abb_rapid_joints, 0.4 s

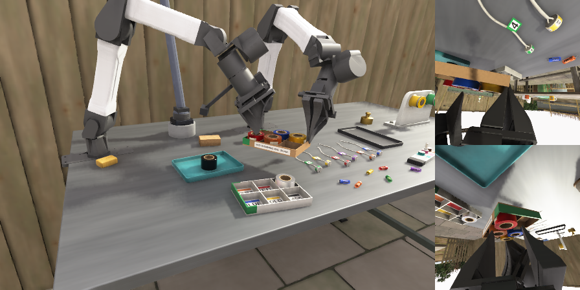R joints 52 17 91 34 87 -5, 341 70 116, 33 51 -79, -85 53 -2, 55. L joints 6 9 108 37 52 -53, 435 185 92, 28 -65 -70, 93 38 2, 1. Camera 894 -368 335, -80 47 -37, 50 87 2
T_ROB_R: MoveAbsJ [52.3,17.5,91.0,34.0,87.3,-5.4], vmax, fine, tool0;
T_ROB_R: g_MoveTo 54.7;
T_ROB_L: MoveAbsJ [5.6,8.9,107.6,37.4,51.5,-53.5], vmax, fine, tool0;
T_ROB_L: g_MoveTo 0.8;

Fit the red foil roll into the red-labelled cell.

T_ROB_R: MoveAbsJ [52.3,19.2,91.0,33.9,87.2,-5.4], vmax, fine, tool0;
T_ROB_R: g_MoveTo 34.2;
T_ROB_L: MoveAbsJ [5.6,9.1,107.6,37.4,51.8,-53.5], vmax, fine, tool0;
T_ROB_L: g_MoveTo 0.0;
